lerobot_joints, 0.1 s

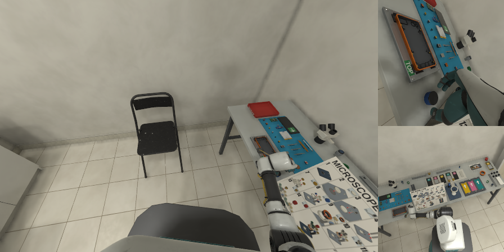R joints 8 17 75 -21 -66 47, 425 -460 45, -19 -18 -97, 70 -72 0, 47, tips 15 16 124, 23 78 125, 6 78 125, -9 40 66, -22 39 60. Torso joints 444. Base. Camera 68 4 783, 65 7 -76, 10 -99 0
{"j1.pos": 7.6, "j2.pos": 16.8, "j3.pos": 74.9, "j4.pos": -20.7, "j5.pos": -66.1, "j6.pos": 46.7, "grip.pos": 49, "thumb_x.pos": 15.3, "thumb_y.pos": 15.6, "thumb_z.pos": 124.1, "index_x.pos": 23.5, "index_y.pos": 77.6, "index_z.pos": 125.4, "middle_x.pos": 6.2, "middle_y.pos": 77.6, "middle_z.pos": 125.0, "ring_x.pos": -9.5, "ring_y.pos": 40.4, "ring_z.pos": 66.1, "little_x.pos": -21.6, "little_y.pos": 39.2, "little_z.pos": 60.1, "t1.pos": 443.8, "forward.pos": 0.0, "left.pos": 0.0, "turn_left.pos": 0.0}

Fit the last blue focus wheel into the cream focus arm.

{"j1.pos": 8.1, "j2.pos": 16.1, "j3.pos": 70.7, "j4.pos": -22.1, "j5.pos": -62.7, "j6.pos": 48.3, "grip.pos": 49, "thumb_x.pos": 15.4, "thumb_y.pos": 15.4, "thumb_z.pos": 124.1, "index_x.pos": 23.5, "index_y.pos": 77.7, "index_z.pos": 125.4, "middle_x.pos": 6.2, "middle_y.pos": 77.4, "middle_z.pos": 124.8, "ring_x.pos": -9.5, "ring_y.pos": 40.4, "ring_z.pos": 66.2, "little_x.pos": -21.2, "little_y.pos": 39.3, "little_z.pos": 59.7, "t1.pos": 443.8, "forward.pos": 0.1, "left.pos": 0.0, "turn_left.pos": 0.0}
